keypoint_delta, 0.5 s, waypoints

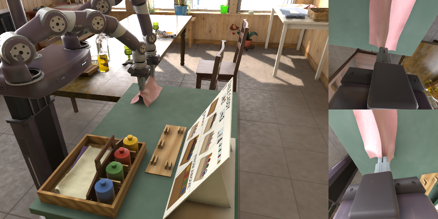R -133 595 1209, 0 100 1, 96 0 -27, 2. L -86 594 1383, 1 100 0, -96 1 26, 2. Base. Camera 1538, -1 52 85, 100 2 0

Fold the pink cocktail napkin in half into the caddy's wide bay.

R492461480504500499495500501 L491463478504499498495499500
